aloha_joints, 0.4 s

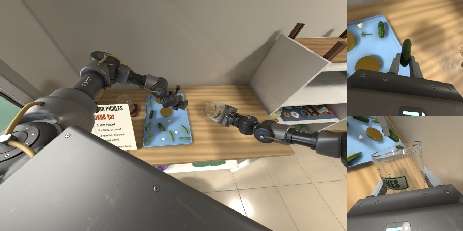R joints 79 22 -126 86 16 -9 -145, 635 1 161, 48 77 -42, 71 -5 71, 83. L joints 81 37 -112 104 -33 -42 -49, 615 205 133, 63 -14 -76, -16 -99 5, 24. Torso joints 883. Base. Head 26 53. Camera 117 33 720, 54 26 -80, 43 -90 0
[1.421, 0.647, -1.956, 1.814, -0.572, -0.738, -0.850, 0.22, 1.386, 0.384, -2.201, 1.500, 0.286, -0.158, -2.530, 0.76, 0.883, 0.000, 0.000, 0.000, 0.449, 0.934]

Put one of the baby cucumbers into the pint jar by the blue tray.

[1.652, 0.553, -1.857, 1.844, -0.955, -0.169, -0.691, 0.17, 1.389, 0.386, -2.201, 1.505, 0.285, -0.160, -2.531, 0.64, 0.882, 0.000, 0.000, 0.000, 0.448, 0.933]
